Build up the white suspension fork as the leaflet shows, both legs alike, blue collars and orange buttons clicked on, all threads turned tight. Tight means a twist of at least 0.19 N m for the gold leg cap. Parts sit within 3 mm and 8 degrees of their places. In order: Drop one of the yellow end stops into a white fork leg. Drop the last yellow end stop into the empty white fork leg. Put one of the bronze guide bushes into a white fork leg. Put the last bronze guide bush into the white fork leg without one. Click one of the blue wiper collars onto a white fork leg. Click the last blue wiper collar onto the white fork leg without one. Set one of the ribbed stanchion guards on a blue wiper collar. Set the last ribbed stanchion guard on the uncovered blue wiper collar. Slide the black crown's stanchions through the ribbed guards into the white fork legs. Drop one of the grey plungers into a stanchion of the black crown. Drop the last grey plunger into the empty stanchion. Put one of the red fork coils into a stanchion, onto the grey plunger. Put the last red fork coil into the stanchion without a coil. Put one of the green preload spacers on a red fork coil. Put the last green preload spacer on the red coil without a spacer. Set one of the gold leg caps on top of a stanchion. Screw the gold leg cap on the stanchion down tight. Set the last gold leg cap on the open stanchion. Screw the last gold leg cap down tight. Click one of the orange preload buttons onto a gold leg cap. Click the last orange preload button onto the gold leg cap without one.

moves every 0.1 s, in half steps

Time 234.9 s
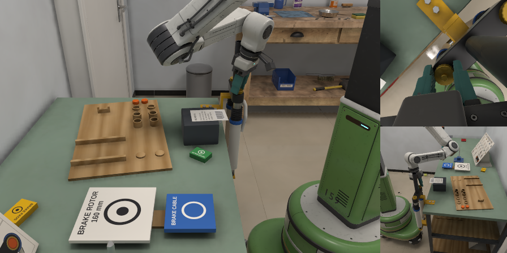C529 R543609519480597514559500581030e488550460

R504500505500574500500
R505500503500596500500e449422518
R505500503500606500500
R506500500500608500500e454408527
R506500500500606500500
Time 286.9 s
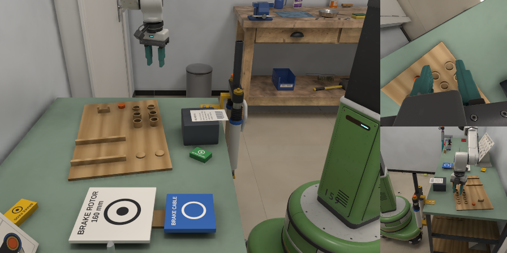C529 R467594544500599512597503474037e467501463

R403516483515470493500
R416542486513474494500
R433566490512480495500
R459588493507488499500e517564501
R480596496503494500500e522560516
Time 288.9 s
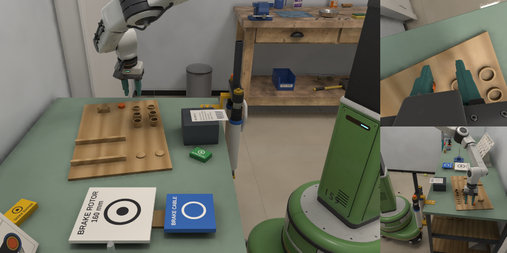C529 R445621538501598522600500493037e472525458

R441500456
R450500461
R469498477
R489500491
hold
hold
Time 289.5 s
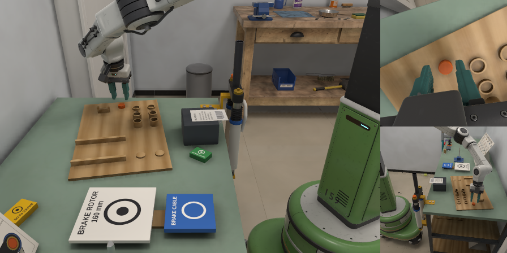C529 R437622531502598522600500493037e472527454

R501516502
R501534502
R503540500e516522518
R502534499e512516516
R500520500
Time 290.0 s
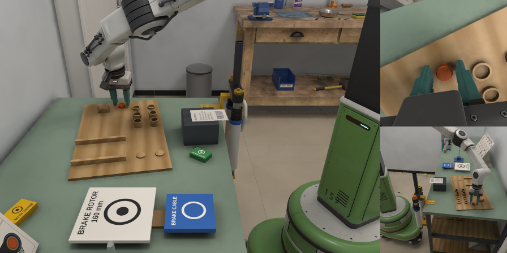C529 R437629531502598522600500493037e475531458

hold
hold
R500500500500500500478
R500500500
hold
hold
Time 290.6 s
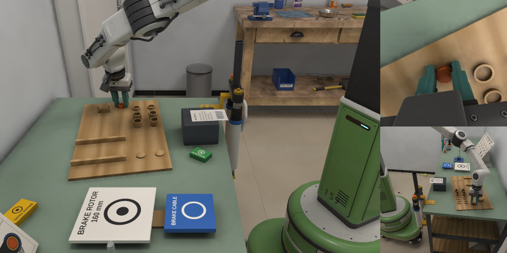C529 R437630531502598522600500493025e475532458

hold
hold
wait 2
R500466500
R503430500
R506402498500502500500
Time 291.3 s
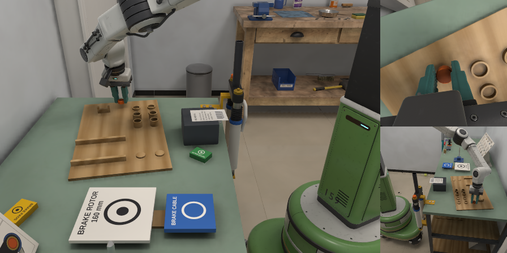C529 R437623531501597522600500493024e472527455

R520396496500506500500e465426454
R542400490500510500500e468424454
R565412486500514497500e477430452
R586434483500520497500
R601454479499524498500
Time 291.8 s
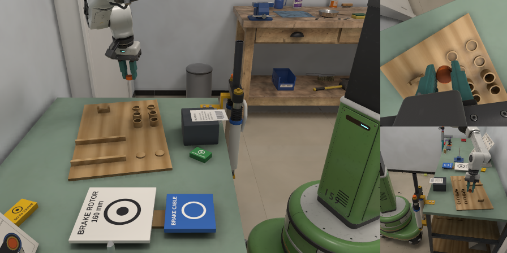C529 R450599529503597522598501482024e465509442

R611474478499526498500e494470471
R612486477499528498500e496476480
R615496477499528498500e497482487
R615500477499526498500e498488494
R615500477500526500500e498492501
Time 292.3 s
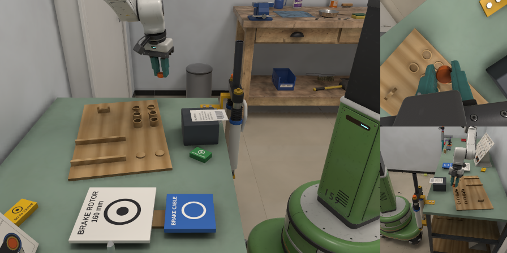C529 R480596523509598520591500459024e464503437

R614500478502528499500e499494508
R612500477500528497500
R612500477499526498500
R615498480499526498500e502504538
R615498483500524500500
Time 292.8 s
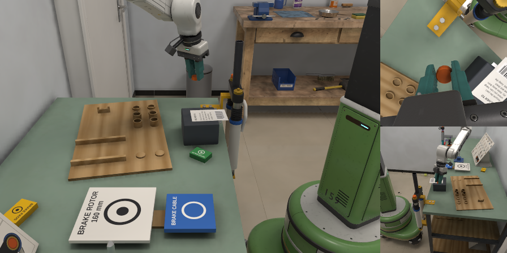C529 R510596517514597518579500438024e464503442

R614500488500522500500
R614500497500518500500e512524572
R613500511500514500500
R605502520499508498500
R575522520
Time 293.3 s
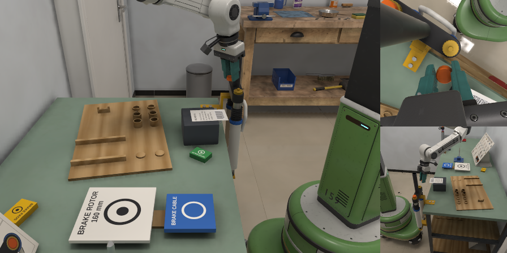C529 R540596518516597515569500427024e468511462

R543538513
R518530506
R506510500
hold
hold
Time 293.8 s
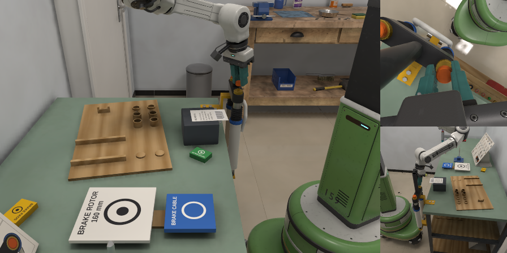C529 R545602519517597515569500427024e471517466

R498510501501502502500e501496507
R498522501e504504507
R500524500e505512503
R502520499e504514499
R500512500e503508500
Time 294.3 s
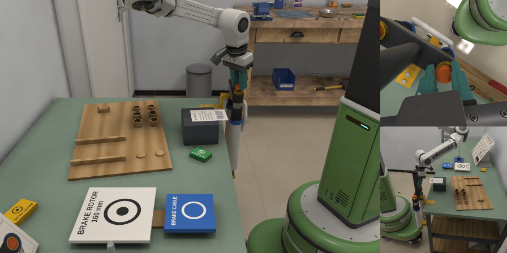C529 R545605519516597516568501427024e472518467

Re503508500
hold
hold
R500500500
R499490498
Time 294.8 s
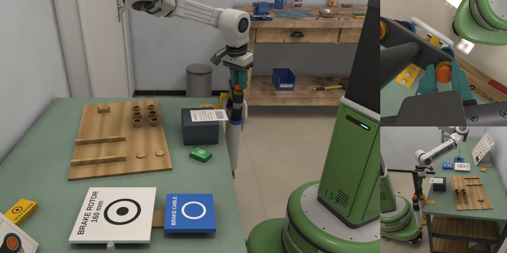C529 R545605519516597516568501427024e472518467

R500478500
R500476500
R501484502
R500494500
R500498500498500501500
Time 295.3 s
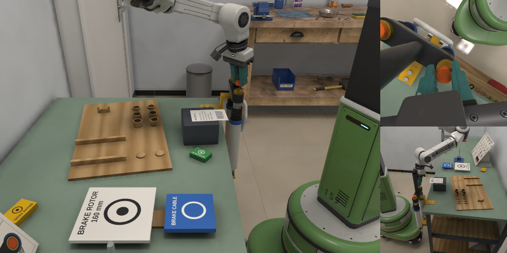C529 R545601519516597516568500427024e471516467

hold
R500500500
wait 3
R500500500
hold
hold
R500512500
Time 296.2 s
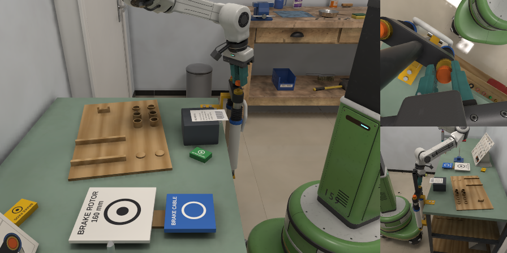C529 R545602519516598515568500427024e471516467

R500524500
R500526500
R500520500
R500512500
R500504500502500499500
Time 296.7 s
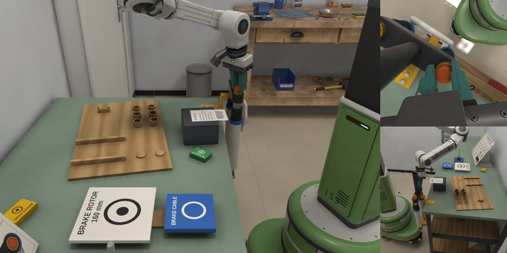C529 R545607519516598515568500427024e472519467

hold
hold
R500508500
R500514500
R500514500
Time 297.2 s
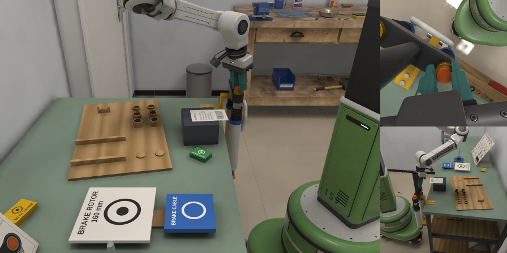C529 R545607519517597516568500427024e472520466

R500512500
R500504500
R500498500
R500496500
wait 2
R500496500500500500510
R500496500500500500509
